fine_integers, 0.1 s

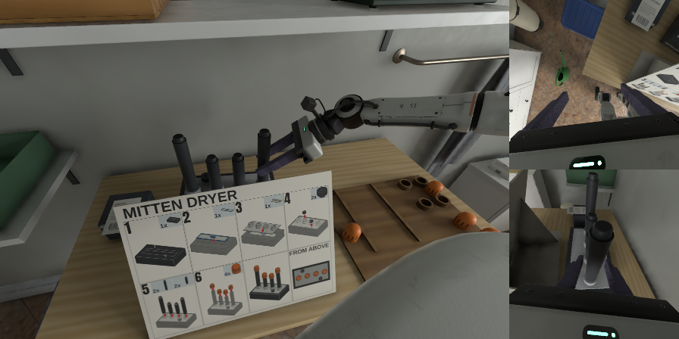R 523 -307 173, 44 64 -63, 82 -57 0, 52. L 381 259 275, 0 0 -100, 20 -98 0, 128. Base. Head -32 42. Camera 141 -45 570, 63 -39 -67, -53 -85 0
52340,-30671,17311,-22347,-11738,-10644,5249,38086,25944,27509,-31247,-3118,26,12800,0,0,0,-5588,7340

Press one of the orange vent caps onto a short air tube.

52229,-30820,17551,-22349,-11751,-10657,5249,38071,25963,27533,-31249,-3117,19,12800,-9,-4,0,-5585,7338
